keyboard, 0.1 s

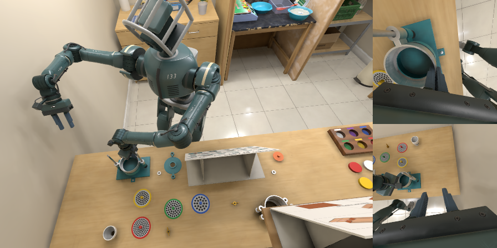R -604 662 459, 10 87 -49, -98 -1 -22, 36. L -345 906 411, 1 100 0, 36 0 93, 3. Base. Camera 983, -5 83 56, 100 6 0

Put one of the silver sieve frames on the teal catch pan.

L> x3
